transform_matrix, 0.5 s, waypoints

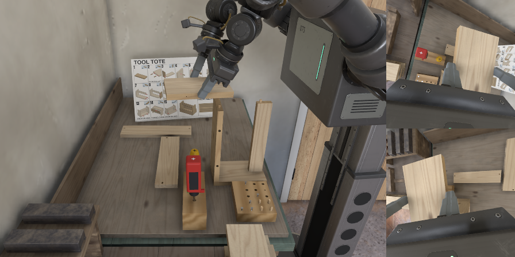R 456 -76 401, 41 25 -88, 14 -97 -21, 0. L 449 66 401, 42 -21 -88, -5 -98 21, 0. Base. Camera 558 824 741, -9 -86 -51, -99 10 1
right matrix: 0.903 0.141 0.406 0.456 0.039 -0.968 0.249 -0.076 0.428 -0.209 -0.879 0.401; gripper: 0.000
left matrix: 0.904 -0.050 0.425 0.449 0.044 -0.977 -0.208 0.066 0.425 0.207 -0.881 0.401; gripper: 0.000
base: 0.000 0.000 0.000

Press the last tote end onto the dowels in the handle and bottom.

right matrix: 0.902 0.147 0.407 0.453 0.040 -0.965 0.260 -0.075 0.431 -0.218 -0.876 0.402
left matrix: 0.902 -0.057 0.428 0.446 0.043 -0.975 -0.220 0.064 0.429 0.217 -0.877 0.403
base: -0.018 0.000 -0.011
